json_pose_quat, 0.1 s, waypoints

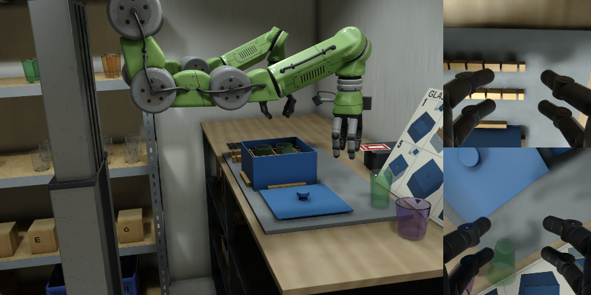R 574 -190 144, -1 1 -100, 56 83 0, 52, tips 19 -34 146, 18 34 146, -18 34 146, -18 -34 147. L 519 279 153, 0 0 -100, 100 1 0, 46, tips 19 31 146, 18 -31 146, -18 -31 146, -18 32 147. Base. Camera 134 -1187 452, 12 96 -26, 99 -14 -5
{"right": {"position": [0.574, -0.190, 0.144], "rotation": [0.005, -0.290, -0.957, -0.002], "gripper": 0.052, "thumb": [0.019, -0.034, 0.146], "index": [0.018, 0.034, 0.146], "middle": [-0.018, 0.034, 0.146], "ring": [-0.018, -0.034, 0.147]}, "left": {"position": [0.519, 0.279, 0.153], "rotation": [0.001, 0.705, 0.709, 0.000], "gripper": 0.046, "thumb": [0.019, 0.031, 0.146], "index": [0.018, -0.031, 0.146], "middle": [-0.018, -0.031, 0.146], "ring": [-0.018, 0.032, 0.147]}, "base": [0.000, 0.000, 0.000]}

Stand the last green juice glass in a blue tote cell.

{"right": {"position": [0.615, -0.245, 0.141], "rotation": [0.000, -0.317, -0.948, 0.001], "thumb": [0.019, -0.034, 0.147]}, "left": {"position": [0.518, 0.279, 0.153], "rotation": [0.000, 0.705, 0.709, 0.000], "gripper": 0.048, "index": [0.018, -0.032, 0.146], "middle": [-0.018, -0.032, 0.146]}}
